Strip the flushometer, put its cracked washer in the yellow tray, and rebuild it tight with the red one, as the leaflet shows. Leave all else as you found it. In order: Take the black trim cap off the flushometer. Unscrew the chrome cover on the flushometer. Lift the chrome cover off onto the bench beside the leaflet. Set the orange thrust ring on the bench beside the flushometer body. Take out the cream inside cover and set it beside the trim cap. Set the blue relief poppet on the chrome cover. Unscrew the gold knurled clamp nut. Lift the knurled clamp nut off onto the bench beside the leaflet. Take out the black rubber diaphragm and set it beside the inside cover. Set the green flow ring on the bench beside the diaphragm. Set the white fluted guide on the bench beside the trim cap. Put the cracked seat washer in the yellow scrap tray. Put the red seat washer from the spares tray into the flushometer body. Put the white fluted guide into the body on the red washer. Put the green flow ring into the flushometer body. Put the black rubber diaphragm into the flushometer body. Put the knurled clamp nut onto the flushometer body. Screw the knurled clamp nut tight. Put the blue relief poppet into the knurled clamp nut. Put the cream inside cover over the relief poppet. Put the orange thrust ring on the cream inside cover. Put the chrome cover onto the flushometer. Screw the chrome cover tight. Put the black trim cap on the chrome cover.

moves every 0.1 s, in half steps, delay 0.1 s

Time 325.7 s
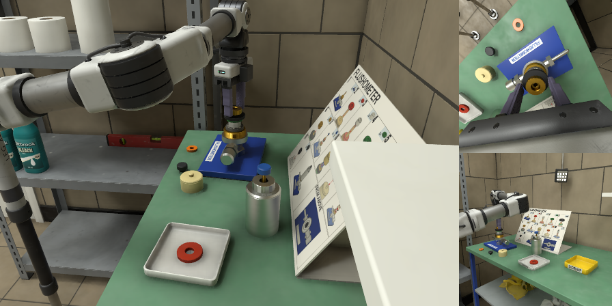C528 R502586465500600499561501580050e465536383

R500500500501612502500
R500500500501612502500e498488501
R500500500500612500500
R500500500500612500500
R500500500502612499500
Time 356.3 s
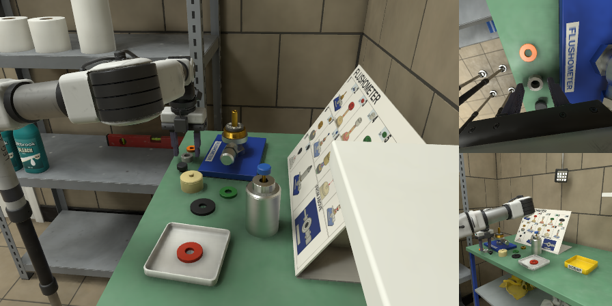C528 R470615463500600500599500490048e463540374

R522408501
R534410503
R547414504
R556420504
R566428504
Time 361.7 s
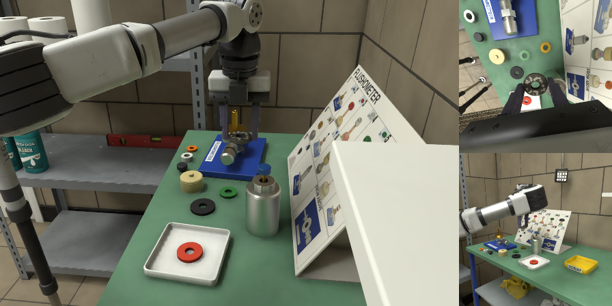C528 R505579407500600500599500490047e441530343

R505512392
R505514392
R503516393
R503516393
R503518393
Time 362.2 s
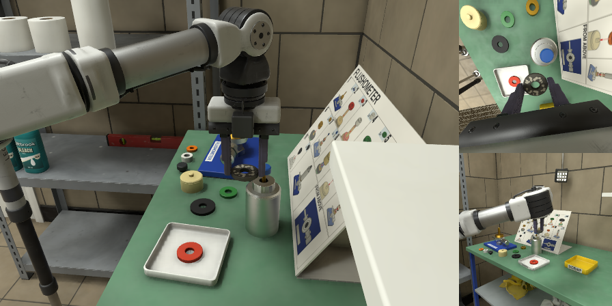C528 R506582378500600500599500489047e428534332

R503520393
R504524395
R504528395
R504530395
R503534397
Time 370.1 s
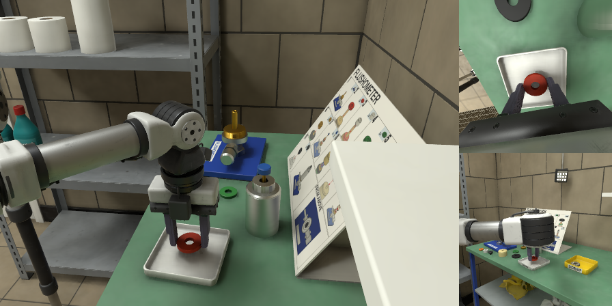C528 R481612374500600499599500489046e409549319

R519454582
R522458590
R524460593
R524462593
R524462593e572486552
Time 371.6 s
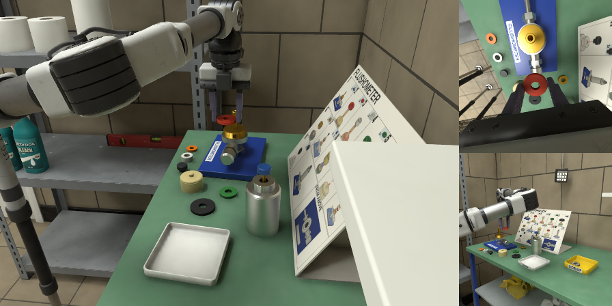C528 R498583447499600499599500489046e458532367

R519492577
R514504554
R508518528
R502524508
R500522500
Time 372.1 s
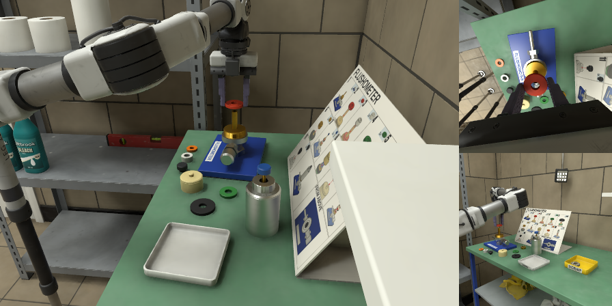C528 R502582465500600499599500489046e463531384

R500516500
R500508500
hold
hold
R500518500
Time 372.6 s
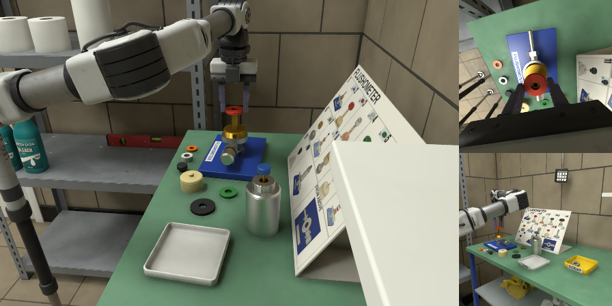C528 R502586465500600499599500489046e464533383

R500536500
R502546499
R502544499
R500534500
R500524500
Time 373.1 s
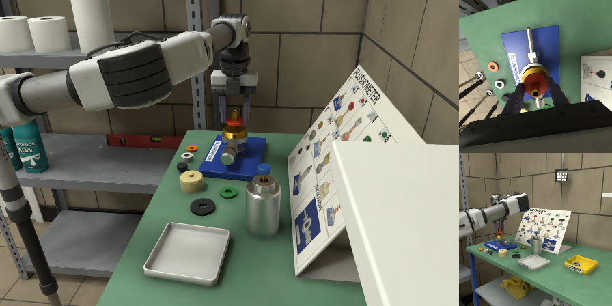C528 R502594465500600499599500489047e465537382

R500512500
hold
hold
R500502500500500500517
hold
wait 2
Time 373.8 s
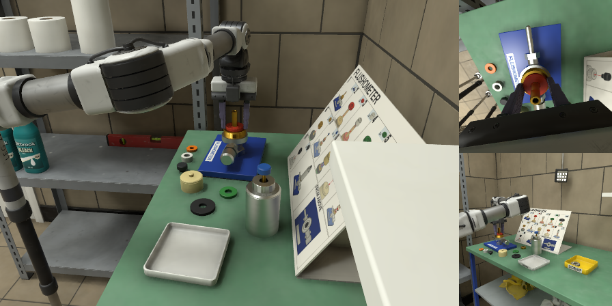C528 R502597465500600500599500489047e465539382

hold
hold
hold
hold
R500480500
R500458500
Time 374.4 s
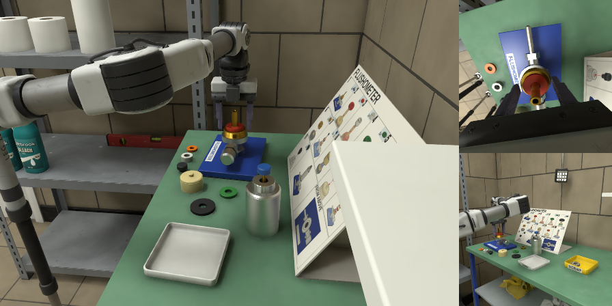C528 R502597465500600499599500489064e465539382

R500440500
R493436500500498500497
R471444499
R442460498
R418492496
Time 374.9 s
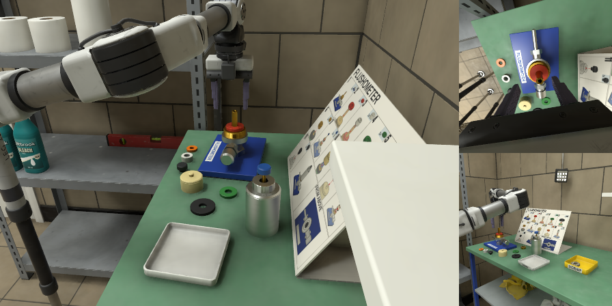C528 R498582465500600500599500490064e463532382

R404524495500500500497
R405552494
R415570495499500503497
R432588497
R451598497501502502497
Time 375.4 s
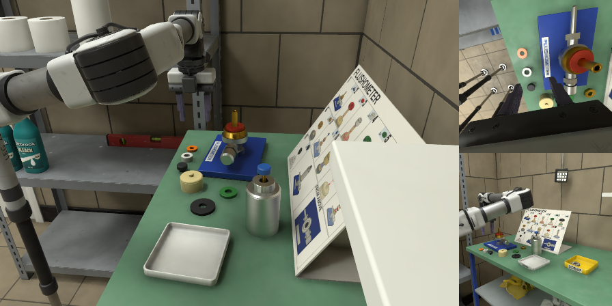C528 R475593463501600500599499490055e461532374

R471588499
R486570499e508538498
R496544500e507530503
R500522500
hold
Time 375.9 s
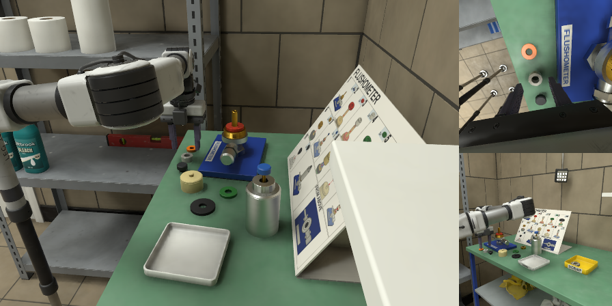C528 R469611463500600500599500489052e462541373

hold
R500500500
hold
R500504500
R500518500
R500534500
R500536500
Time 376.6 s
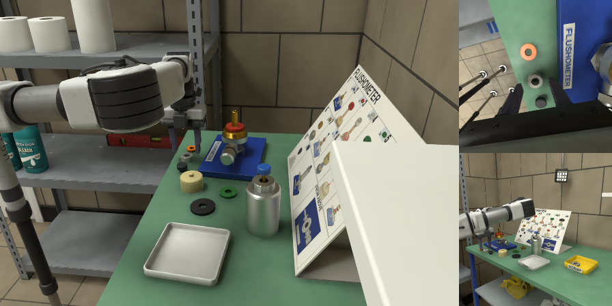C528 R469615463500600500599500489052e463542373

R500528500
R500516500
hold
hold
R500498500500500500468
hold
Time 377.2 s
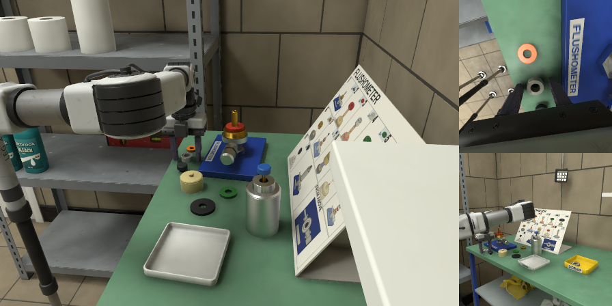C528 R469620463500600500599500489052e463545373

hold
hold
hold
hold
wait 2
R500496500
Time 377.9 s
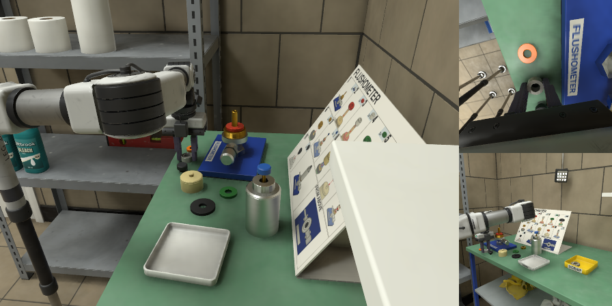C528 R469620463500600500599500489031e463545373

R502486499
R504462500
R507438500
R517420501
R529412501
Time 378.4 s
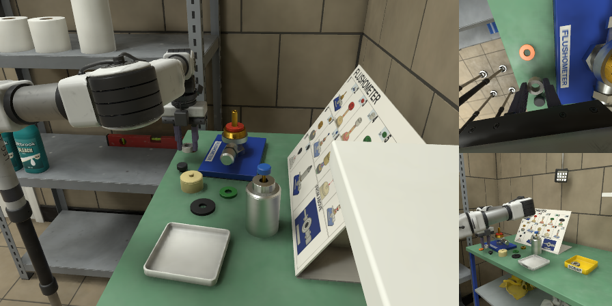C528 R471610463500600500599500489031e463541373

R543412502
R553418503
R563426504
R570434504
R580444505
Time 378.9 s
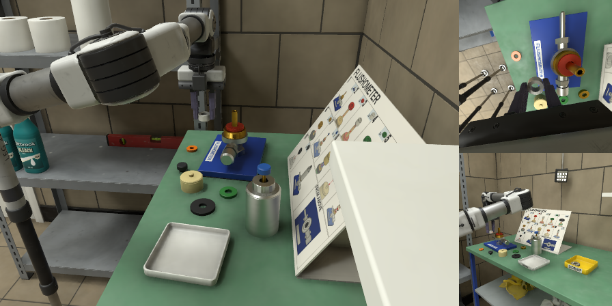C528 R485588464500600500599500489031e461532375

R582458504
R569478502
R550498502
R527516502
R510524501
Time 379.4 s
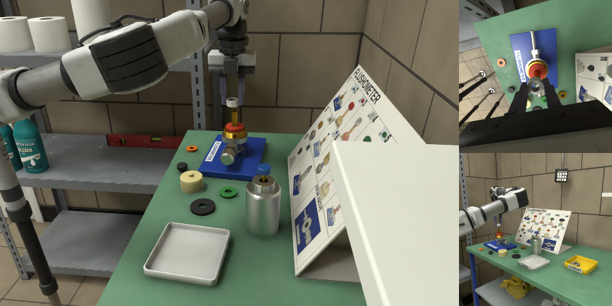C528 R502581465500600500599500489031e463530383

R500522500
R500516500
R500508500
hold
hold
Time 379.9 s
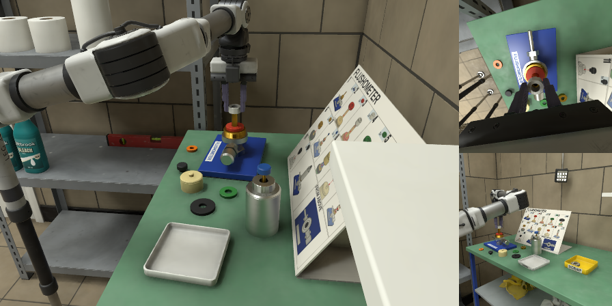C528 R502585465500600500599500489031e463533383

hold
R500516500
R500532500
R502540499
R500536500
R500530500
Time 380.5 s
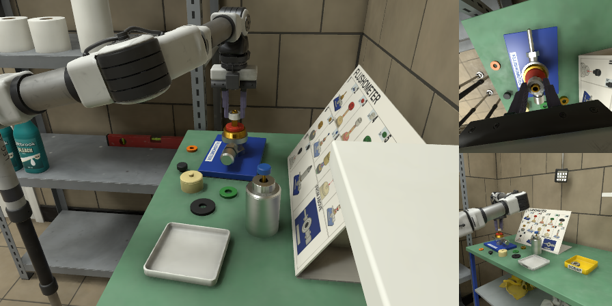C528 R502591465500600500599500489031e464535383

R500520500
hold
hold
R500502500500500500517
hold
hold
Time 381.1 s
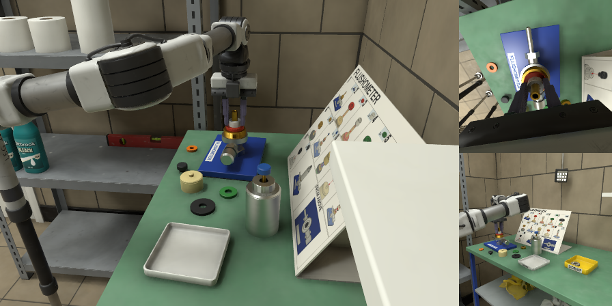C528 R502595465500600500599500489031e464537382

hold
hold
hold
hold
hold
R500484500
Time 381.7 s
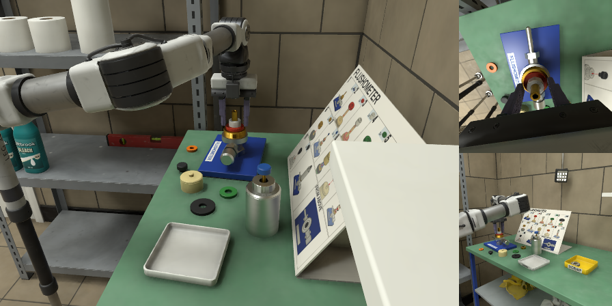C528 R502595465500600500599500489048e464537382

R500466500
R498452501
R498448497500498500514
R496458474
R494472448
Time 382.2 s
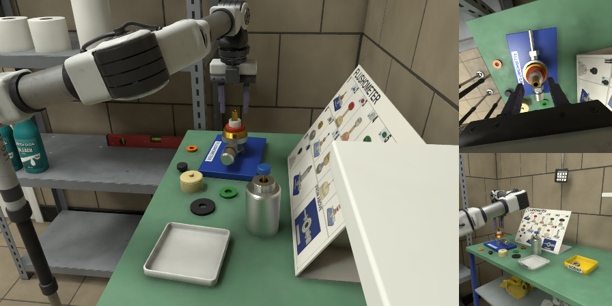C528 R502585464500600500599500490048e463533383

R492494421
R490512406
R488530400
R489542404
R490554410
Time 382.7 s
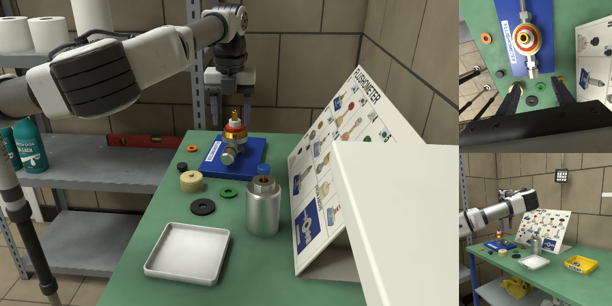C528 R500586444500600500599500490062e456533364

R491566419
R493578434498502501500
R494584448
R496578467
R500564484
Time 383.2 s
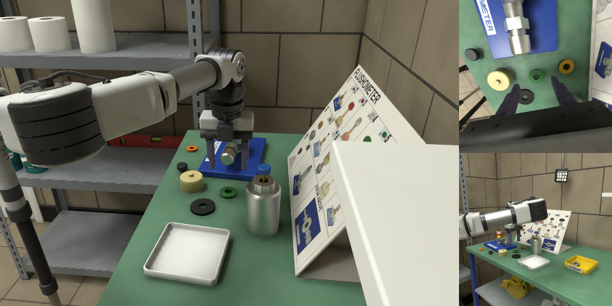C528 R498606423500600500599500489062e448542348

R501540495
R500520500
R500506500
hold
R500500500
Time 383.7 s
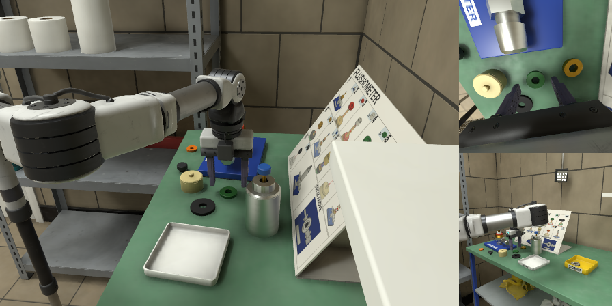C528 R498614422500600500599500489062e448546347

hold
R500502500
R500514500
R500528500e501520497
R500528500e501520497
R500522500e503516501
Re499504498
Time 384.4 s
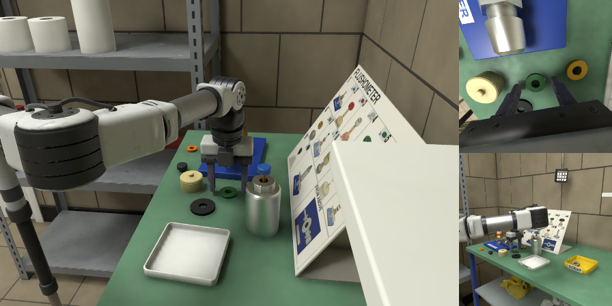C528 R498618422500600500599500489062e448549346

R500504500
hold
R500498500500500500468
hold
hold
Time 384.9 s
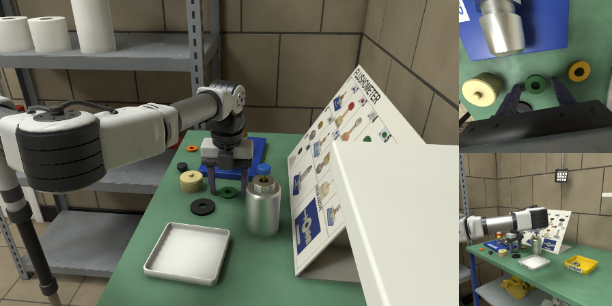C528 R498620422500600499599500489062e449550346

hold
hold
hold
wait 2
R500496500
R500486500
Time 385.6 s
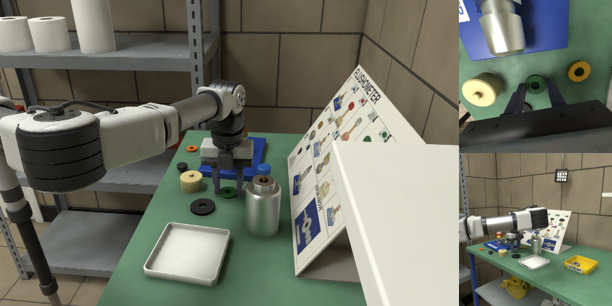C528 R498620422500600500599500489040e449550346

R501456502
R500426504
R500408512
R501402521
R503402531
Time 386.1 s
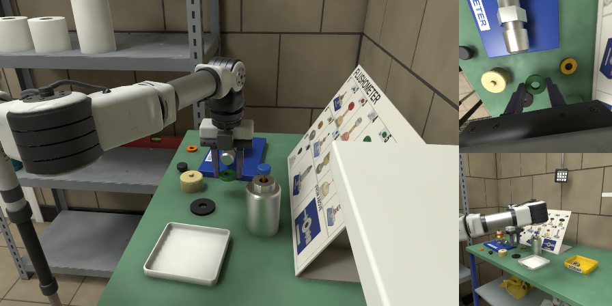C528 R498606423500600500599500489040e448543347

R504406542
R505414555
R506424569
R509440584
R512458593
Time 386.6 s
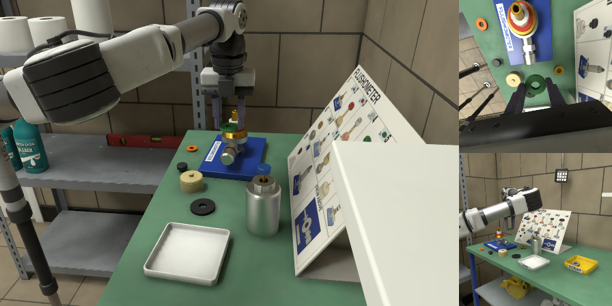C528 R499581436500600500599500489040e453531359

R513480599
R512500598
R510522583
R507534561
R504536533502500499500
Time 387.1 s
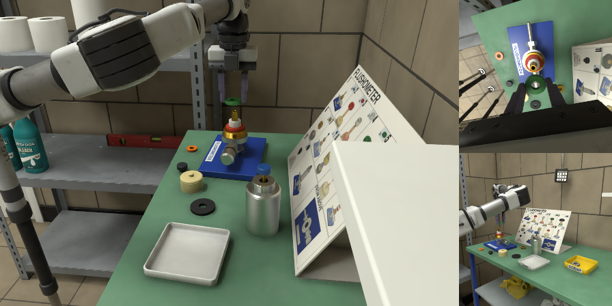C528 R502578461500600499599500489040e461528381

R502530511
R502524499
R500516500
hold
R500502500
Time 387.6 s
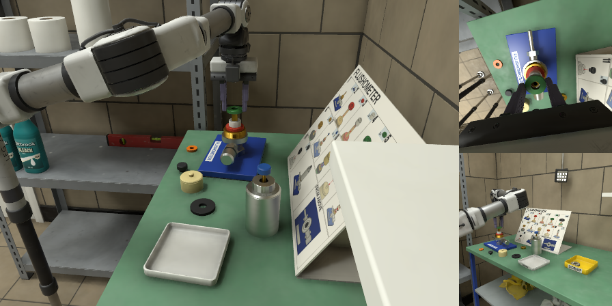C528 R502585465500600500599500489040e463532383

hold
hold
R500516500
R500530500
R500530500
R500520500
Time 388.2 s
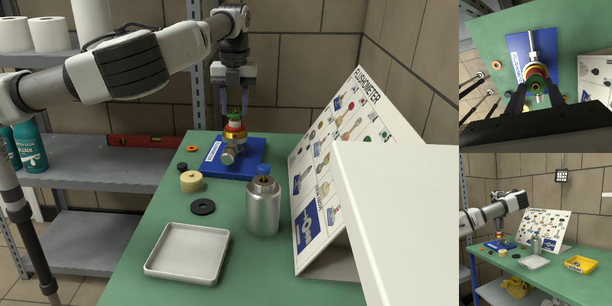C528 R502589465500600500599500489040e464533383

hold
hold
R500504500500500500517
hold
hold
hold
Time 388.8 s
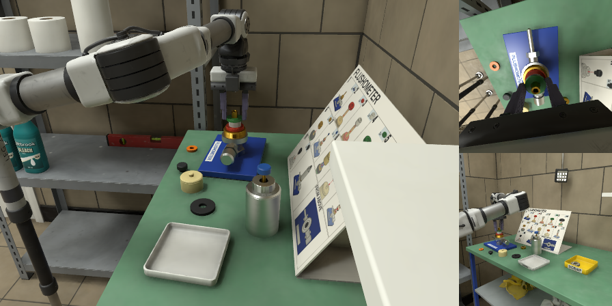C528 R502591465500600500599500489040e464534383

hold
R500498500
hold
hold
R500474500
R498452497500500500518
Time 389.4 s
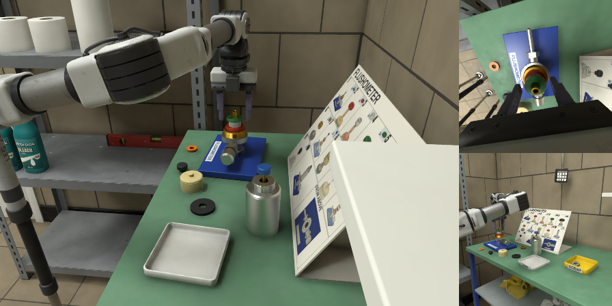C528 R502591465500600500599500489057e464535383

R492460479
R485484455
R476510430
R471526414
R470534408
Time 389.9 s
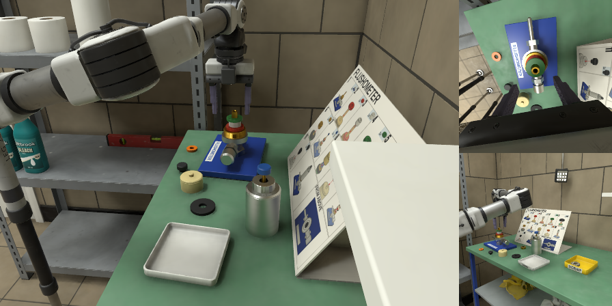C528 R500584459500600500599500489070e460531374

R470538408e463526412
R468544409e458526415
R469546411e452522421
R469548411e448522426
R470550413e446526430
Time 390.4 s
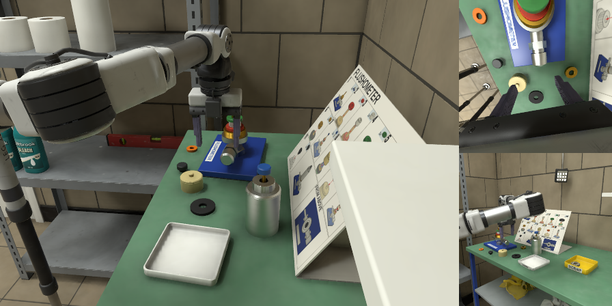C528 R491596432500600500599500489075e449537351

R471554414
R474556422
R481550441
R487542463
R494528483
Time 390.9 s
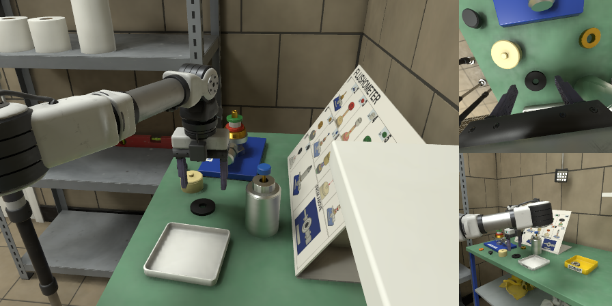C528 R484609411500600500599500489075e435544334

R499516494
hold
R500502500
hold
hold
R500514500500500500497
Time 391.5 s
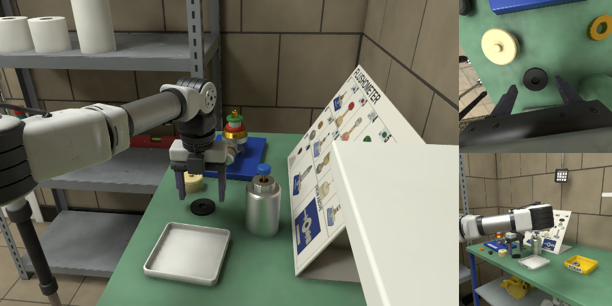C528 R484614408500600500599500489075e434546333

R500528500
R500530500
R500522500
R500510500500500500497
hold
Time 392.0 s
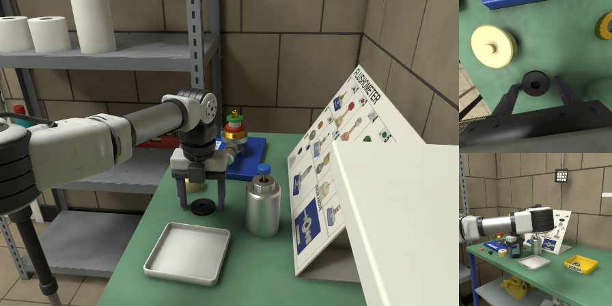C528 R484619408500600500599500489072e434548333

R500500500500500500497
hold
R500500500500500500497
hold
R500500500500500500497
